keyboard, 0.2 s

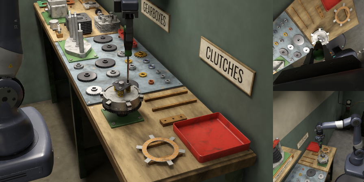R -23 416 1050, -1 100 -1, 9 -1 -100, 31. Base. Camera 715, 0 51 86, 100 0 0

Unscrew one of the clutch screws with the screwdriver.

> w2 i1 q26 x10
